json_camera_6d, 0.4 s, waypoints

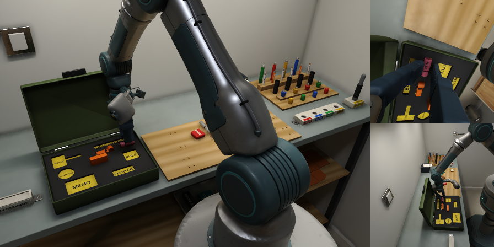R -184 47 1028, 8 90 42, 47 34 -82, 20. Base. Camera 1572, 2 -82 -57
{"arm": {"position": [-0.184, 0.047, 1.028], "rotation": [0.881, -0.258, 0.397, 0.467, 0.340, -0.816], "gripper": 0.020}, "base": [0.000, 0.000, 0.000]}

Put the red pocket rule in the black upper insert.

{"arm": {"position": [-0.090, 0.012, 1.045], "rotation": [0.865, -0.278, 0.419, 0.497, 0.358, -0.790], "gripper": 0.050}, "base": [0.000, 0.000, 0.000]}
